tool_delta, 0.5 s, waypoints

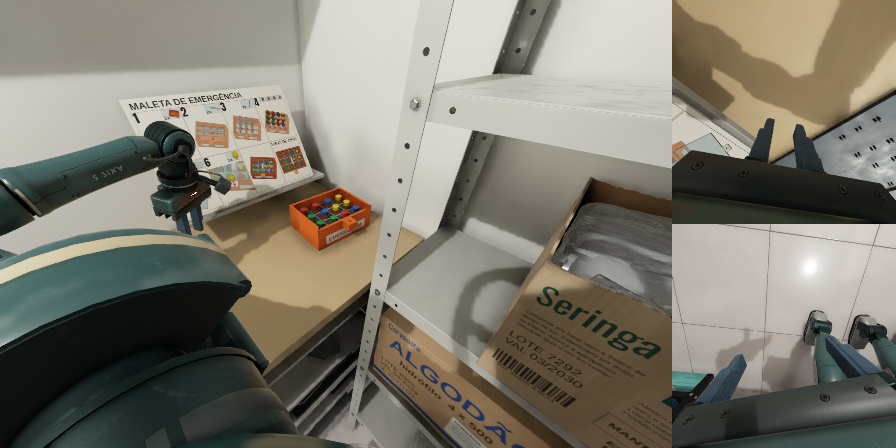R 114 841 -396, 0 100 0, -89 0 46, 110. L -331 342 455, -16 99 5, -22 1 -98, 28. Base. Head 46 35. Camera 1319, 0 58 81, 100 0 0

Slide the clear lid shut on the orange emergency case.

R500500500 L401603517494507463500 B500500500 E499500
